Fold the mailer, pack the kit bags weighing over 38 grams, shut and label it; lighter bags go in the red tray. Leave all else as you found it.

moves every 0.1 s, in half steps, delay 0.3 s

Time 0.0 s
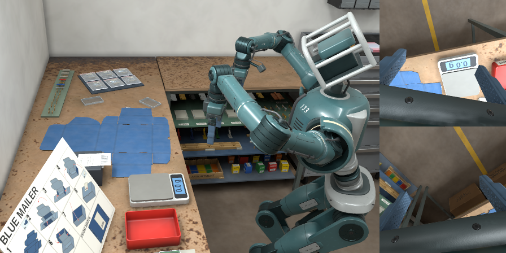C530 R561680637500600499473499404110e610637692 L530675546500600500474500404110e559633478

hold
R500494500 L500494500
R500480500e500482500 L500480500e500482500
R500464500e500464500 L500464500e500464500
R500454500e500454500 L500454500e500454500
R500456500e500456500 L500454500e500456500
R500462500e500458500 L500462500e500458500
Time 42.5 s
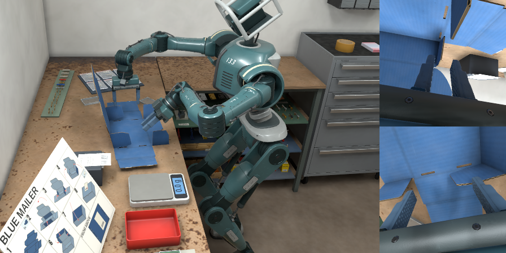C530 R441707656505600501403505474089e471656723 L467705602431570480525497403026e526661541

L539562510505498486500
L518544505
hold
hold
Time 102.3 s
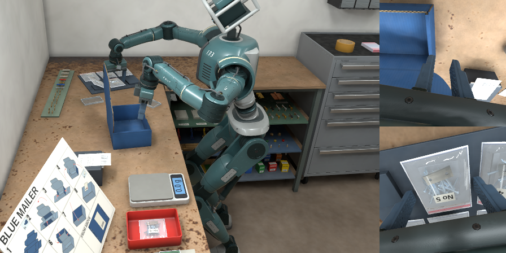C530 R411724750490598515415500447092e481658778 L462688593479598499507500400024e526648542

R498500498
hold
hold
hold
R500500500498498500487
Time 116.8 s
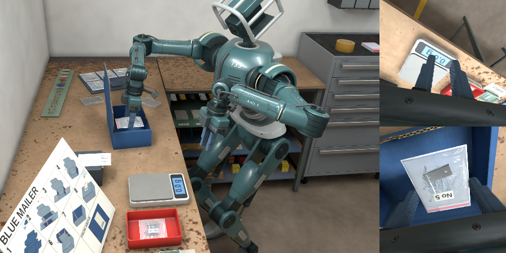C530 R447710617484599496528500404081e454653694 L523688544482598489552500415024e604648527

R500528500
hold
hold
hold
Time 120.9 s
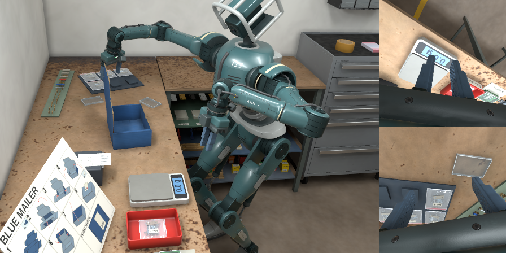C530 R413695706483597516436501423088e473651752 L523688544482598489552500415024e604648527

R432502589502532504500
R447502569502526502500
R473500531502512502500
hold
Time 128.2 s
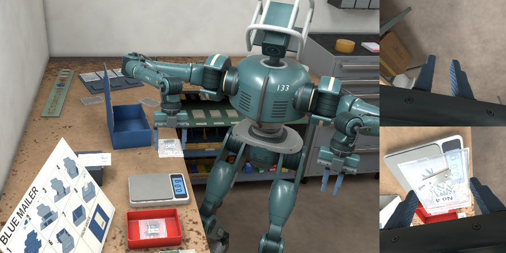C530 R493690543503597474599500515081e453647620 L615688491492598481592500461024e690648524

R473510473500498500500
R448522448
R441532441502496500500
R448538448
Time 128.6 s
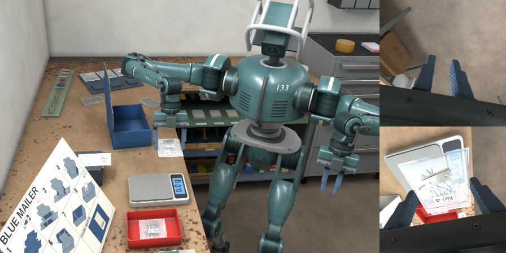C530 R493690543504597474599500515081e452647620 L615688491492598481592500461024e690648524

R460552462
R477566477498498500500
R489578488
R496582496e502520496
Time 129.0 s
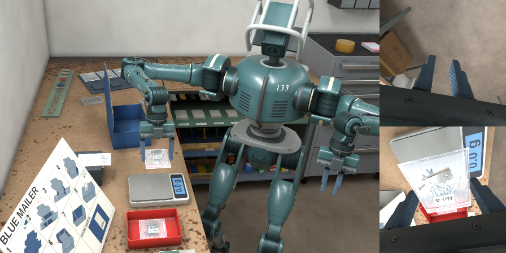C530 R482696532505597475599500517081e453650615 L615688491492598481592500461024e690648524

R500572500e500514496
R502552502
R502526502
hold
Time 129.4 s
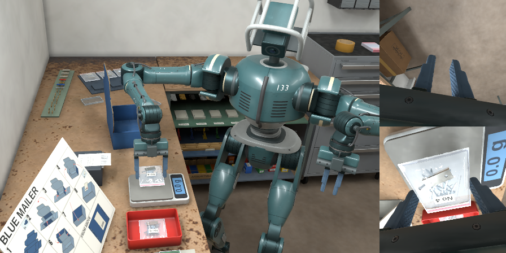C530 R478710528505597475598500518081e453654613 L615688491492598481592500461024e690648524

hold
R500496500500500500523
R500490500502500502500
R500490500510500504500
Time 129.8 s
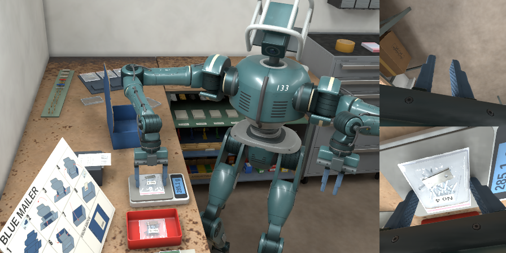C530 R478719528505597474598500518081e453656613 L615688491492598481592500461024e690648524

R500496500516500503500
R500500500514500501500
hold
hold
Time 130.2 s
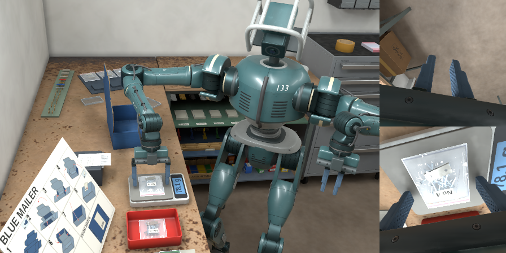C530 R478718529504597477598500518104e453655611 L615688491492598481592500461024e690648524

hold
hold
hold
R498500502
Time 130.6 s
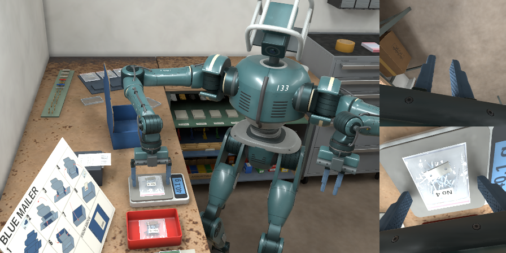C530 R478718529503599484598500518104e453655608 L615688491492598481592500461024e690648524

hold
hold
hold
hold
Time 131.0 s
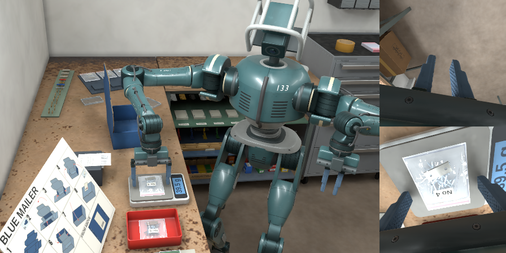C530 R478718529503599483598500518104e453655608 L615688491492598481592500461024e690648524

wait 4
R500508500500500500474
R500514500
hold
R500504500
hold
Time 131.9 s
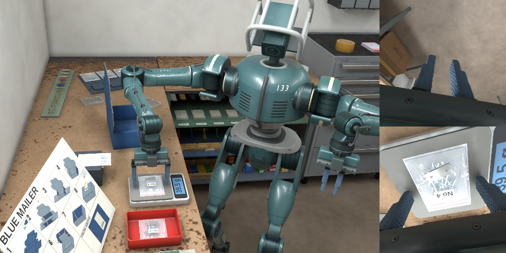C530 R478719529503599483598500518094e453655609 L615688491492598481592500461024e690648524

R498496500
R498464500500500502496
R500424500
R506408498500504500500
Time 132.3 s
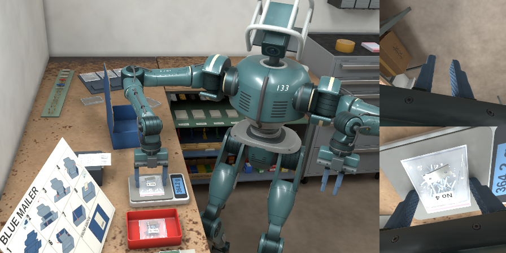C530 R478719529503599483598499518081e453656609 L615688491492598481592500461024e690648524

R514414493500506500500e504468490
R529432483500512500500e507468476
R545448474500520500500
R562466465500528500500
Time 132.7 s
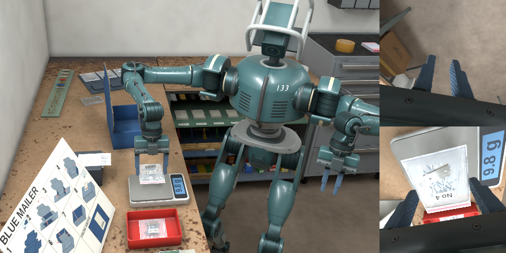C530 R479706529503599483599500517081e453652609 L615688491492598481592500461024e690648524

R574478459500532500500
R582482456498534500500
R584484456498536500500e539476424
R584486456498536498500e547472424
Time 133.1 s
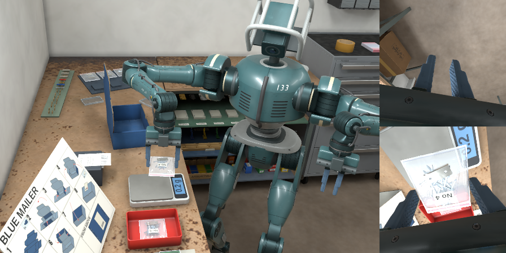C530 R490694522500599483600500499081e456646600 L615688491492598481592500461024e690648524

R576486458500534498500e549482428
R549492474500522500500e532488456
Re511496485
hold
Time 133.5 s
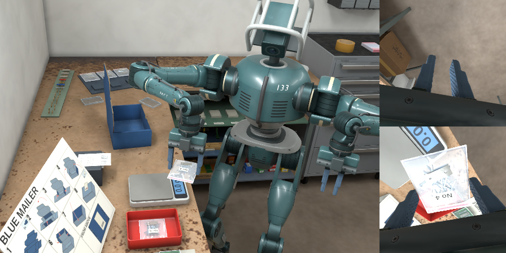C530 R508691513495599483596500473081e464641584 L615688491492598481592500461024e690648524

hold
hold
hold
B499499497
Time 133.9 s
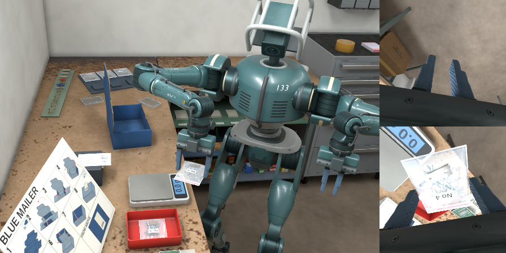C530 R511690511494598484594500467081e468640578 L615688491492598481592500461024e690648524

B496495489
B492490478
R498498502 B487485466
B483481455
B479477445
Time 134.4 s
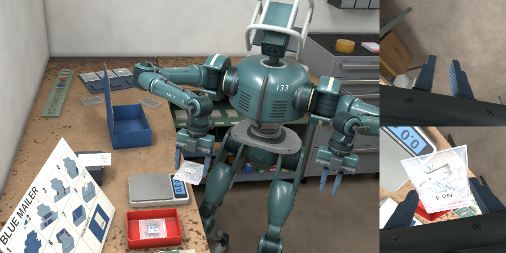C530 R510690512494599484594501466081e467640580 L613688491491598481592500460024e688648524

B476474437
B473471431
B472469426
B470468423
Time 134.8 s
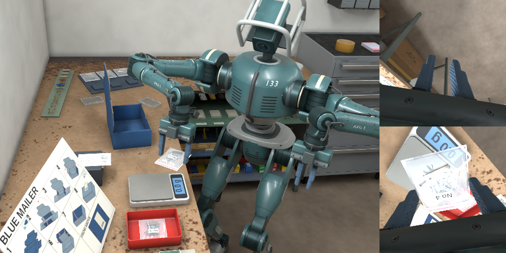C530 R493690533492599485589501454081e460640605 L593688498489598483586500448024e672648521

B470468422
B470469422
B471470424
B472471429
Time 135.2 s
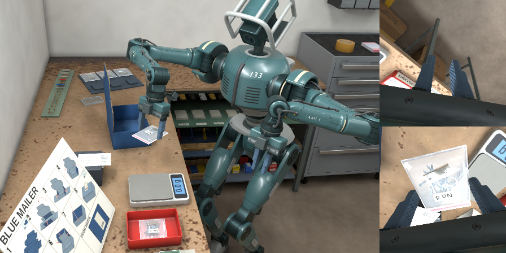C530 R474690566489598487579500438081e455640650 L565688514486598485574500433024e643648521

B475473435
B478476442
B482479451
B486484461
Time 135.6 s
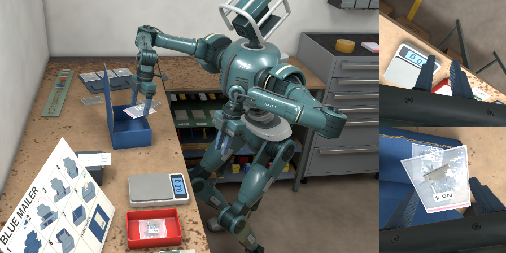C530 R459690611486598489563500422081e460640696 L536688539483598488557500418024e614648528

B490488473
B494493484
hold
hold
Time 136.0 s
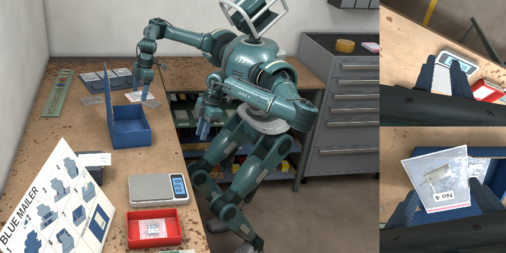C530 R455690647485598492548500412081e469640726 L518688562481598491542500409024e596648536

hold
hold
hold
R477522477500508500500
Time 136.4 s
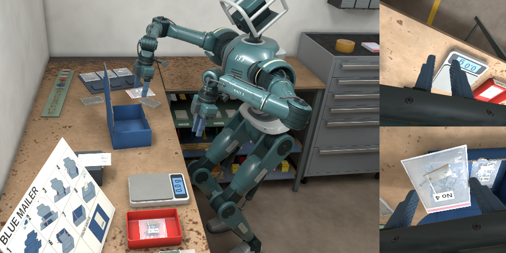C530 R455690653484598492545500411081e471640731 L516688566481598492539500408024e593648538

R454546454500516500500
R443558445500520500500
R445556446498520500500
R458564458498516502500
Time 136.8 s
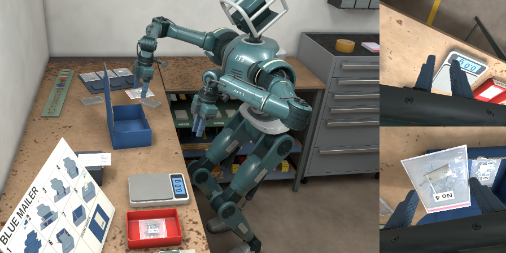C530 R454691651484598493543500410081e471641729 L516688566481598492539500408024e593648538

R471574471498512502500e500530464
R485584485
R496588494
R500578500500500500500
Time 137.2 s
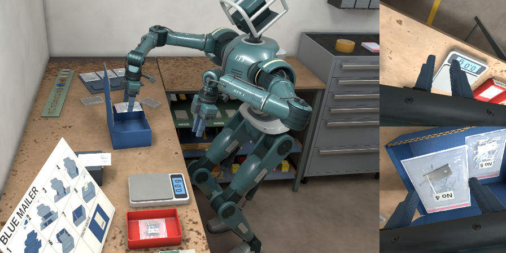C530 R443704640484599495531500405081e470648715 L516688566481598492539500408024e593648538

R500558502
R500530500
R500510500
hold
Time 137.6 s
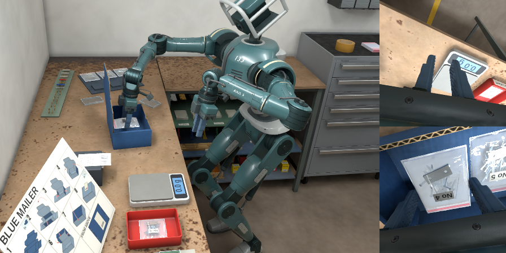C530 R441722638483599495528500404081e470656712 L516688566481598492539500408024e593648538

hold
R500506502502500500510
R500506502502500500507
R500502500
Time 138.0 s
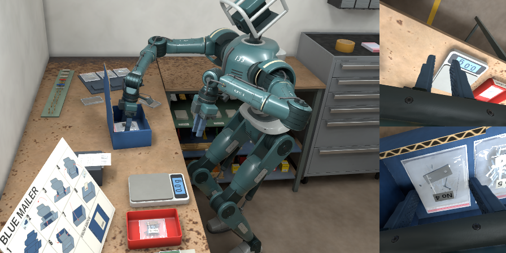C530 R441726638483598494528499404081e470658712 L516688566481598492539500408024e593648538

hold
R500488500
R500466500
R500434500
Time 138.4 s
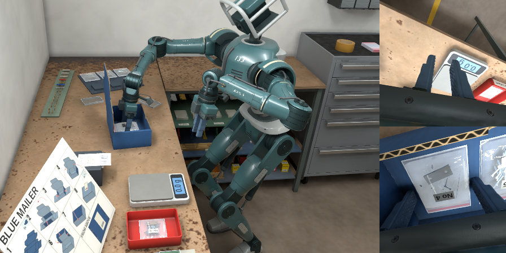C530 R441726638484599495528500404088e470658712 L516688566481598492539500408024e593648538

R498406500e500448504
R508394506
R527398513500502500500
R528424537500508500500
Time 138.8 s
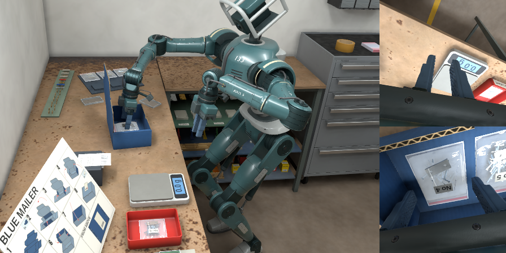C530 R441719638484599495528500404088e470655712 L516688566481598492539500408024e593648538

R509454568502518502500
R492480592502526502500e504486578
R481494607500530502500e508492590
R477500613500530502500e514496593
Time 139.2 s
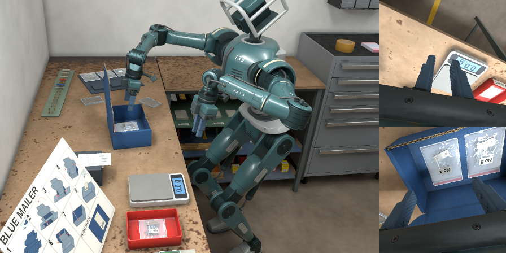C530 R444700640483598495527500404088e470645718 L516688566481598492539500408024e593648538

R477502613502530500500
R477500611502532500500
R477498613502532502500
R477498613502532502500
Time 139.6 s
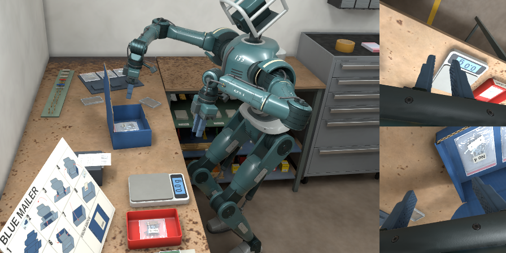C530 R442696664481598499505500400088e472643736 L516688566481598492539500408024e593648538

R477500613502530502500e535502574
R477500613502530502500
R477500613502532502500
R477500613502532502500
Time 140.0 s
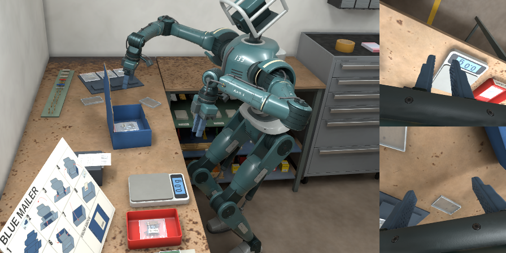C530 R437696688480598505482501402088e477645754 L516688566481598492539500408024e593648538

R477500613502532502500
R477498613502532502500
R477498613502532502500
R479498613502530502500
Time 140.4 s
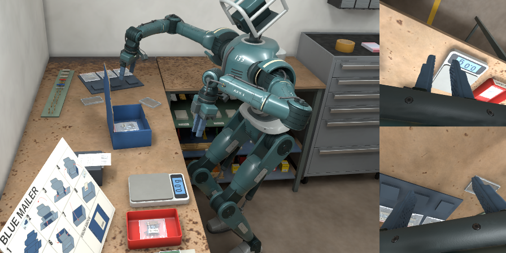C530 R433696710481598509462502408088e486646768 L516688566481598492539500408024e593648538

R479500613502530504500
R479500611502532504500e531502527
R477500611500532502500
R477498611500530502500
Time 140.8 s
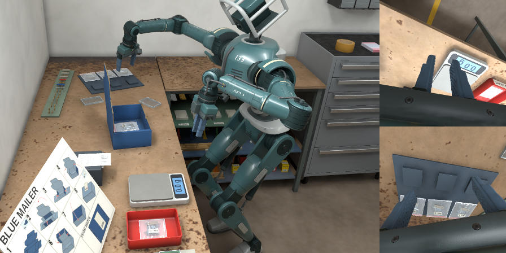C530 R428696737483597515439502421088e494649777 L516688566481598492539500408024e593648538

R479500613502530502500
R479498613502532502500
R479498611502532502500
R484500587502524502500
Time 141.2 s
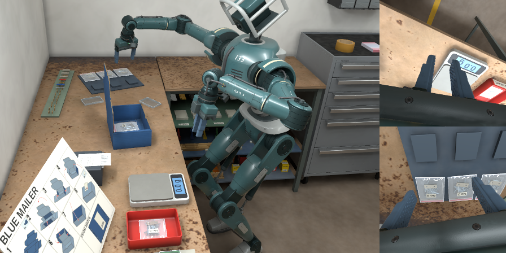C530 R423696761485597519422501437088e499650782 L516688566481598492539500408024e593648538

R492500540
R496498508502502502500
hold
hold
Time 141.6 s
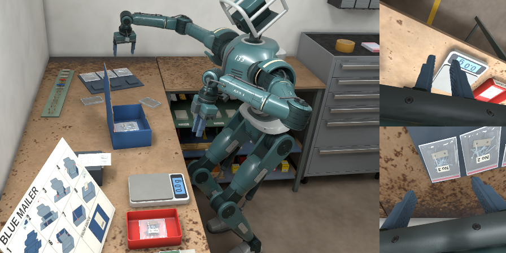C530 R420696784489597523410500455088e499651782 L516688566481598492539500408024e593648538

hold
R500500498
R500500496
hold
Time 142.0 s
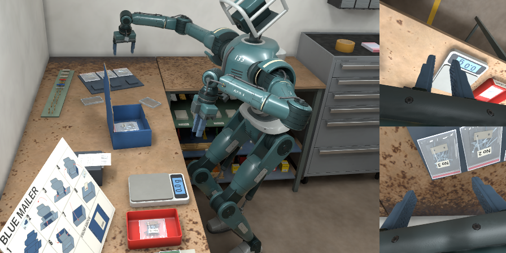C530 R419695785488597524410500456088e499651782 L516688566481598492539500408024e593648538

R498500498
hold
hold
R498538506500500500504
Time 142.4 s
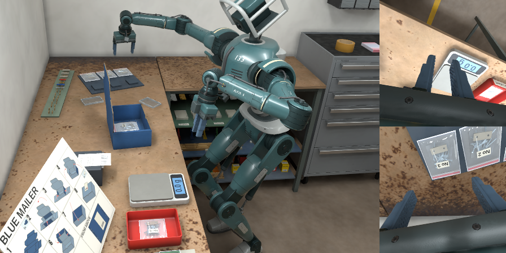C530 R419695785488596524410500456088e499651782 L516688566481598492539500408024e593648538

R496574510
R497590512498500498500
R496584510e496510494
R498572508500498500500e498508496
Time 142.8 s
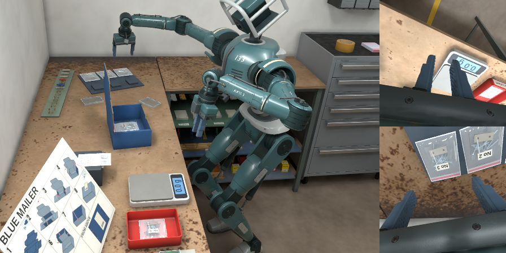C530 R419701785489596524410500456092e499651782 L516688566481598492539500408024e593648538

R500556504e496508496
R500546500e496506496
R500538500
R500524500
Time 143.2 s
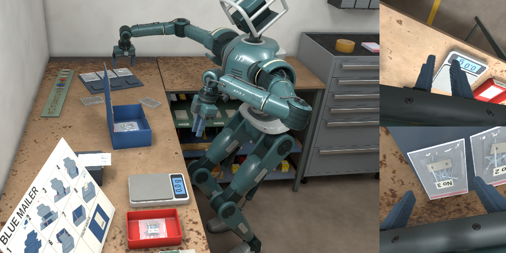C530 R418717787489597523410500456092e498654781 L516688566481598492539500408024e593648538

hold
hold
hold
hold
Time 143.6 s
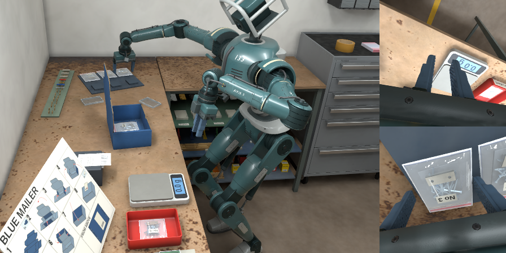C530 R418724788489597523410500456092e497655780 L516688566481598492539500408024e593648538

R500500500500500500487
hold
hold
hold
R500500500500500500496
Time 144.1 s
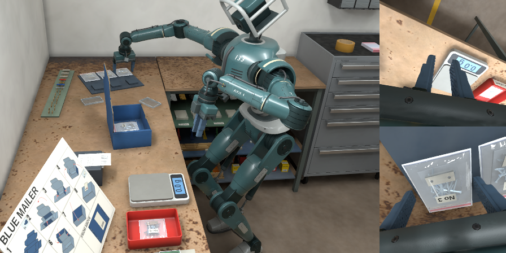C530 R418724787489597523410500456089e497655780 L516688566481598492539500408024e593648538

hold
R500492500
R500456500
R498414500
R500396498
R504400494500496500500
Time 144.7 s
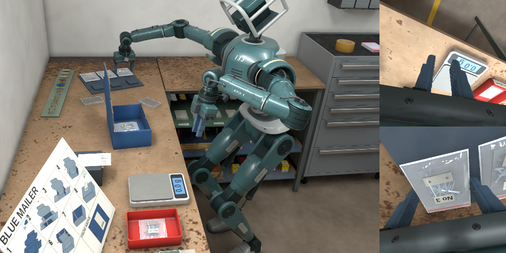C530 R418724787489597523410500456081e497655781 L516688566481598492539500408024e593648538

R511418477500486500500
R520438459500476500500
R529462437500462500500
R536480418500450498500
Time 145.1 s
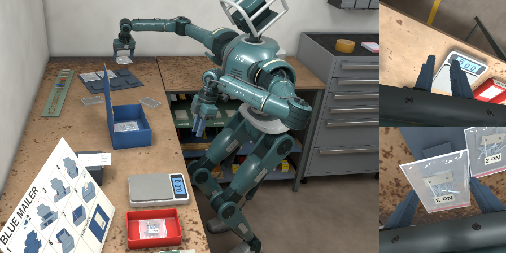C530 R418704787488597523411500454081e499652782 L516688566481598492539500408024e593648538

R542492406500444498500
R544494402500442498500
R546496402500442498500
R548496402498442498500
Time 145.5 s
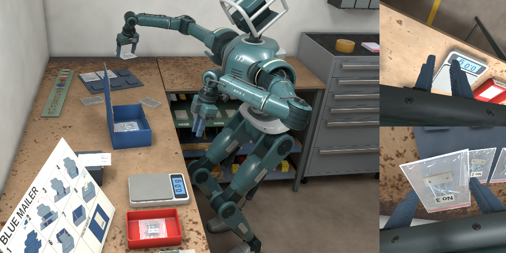C530 R424694774482597519426500432081e504652786 L516688566481598492539500408024e593648538

R547498400498442498500
R545498400498442500500
R545496398498442500500
R547496400500442498500
